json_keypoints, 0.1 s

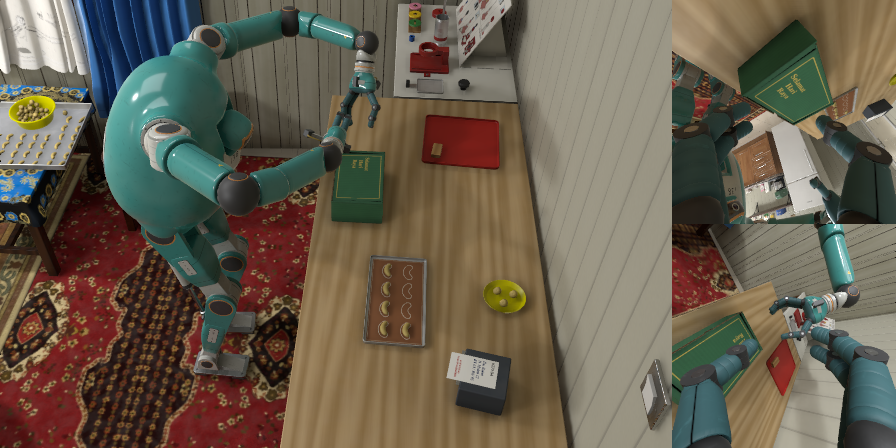R 447 -28 293, 7 92 -39, 30 35 89, 58, tips 0 -38 145, 12 38 147, -12 37 146. L 499 164 183, -6 -60 -80, 79 -52 34, 72, tips 0 45 146, 12 -44 147, -12 -44 147. Base. Camera 534 -1634 1573, -4 70 -71, 100 6 0
{"right": {"points": [438.5, -137.9, 339.3, 434.9, -41.5, 257.9, 458.2, -13.8, 327.5], "thumb": [0.0, -38.1, 145.5], "index": [11.5, 37.5, 146.8], "middle": [-11.5, 37.3, 146.5]}, "left": {"points": [505.8, 236.7, 278.1, 534.6, 140.5, 198.1, 462.6, 188.2, 167.3], "thumb": [0.0, 44.8, 145.8], "index": [11.5, -44.4, 146.9], "middle": [-11.5, -43.6, 146.7]}, "base": [0.0, 0.0, 0.000]}

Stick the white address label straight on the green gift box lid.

{"right": {"points": [431.1, -141.3, 325.9, 430.1, -57.9, 231.0, 430.3, -17.9, 298.9], "thumb": [0.0, -37.9, 145.5], "index": [11.5, 37.8, 146.8], "middle": [-11.5, 37.1, 146.6]}, "left": {"points": [505.8, 236.7, 278.2, 534.7, 140.4, 198.2, 462.5, 188.2, 167.3], "thumb": [0.0, 45.1, 145.8], "index": [11.5, -43.6, 146.9]}, "base": [0.1, 0.2, 0.000]}
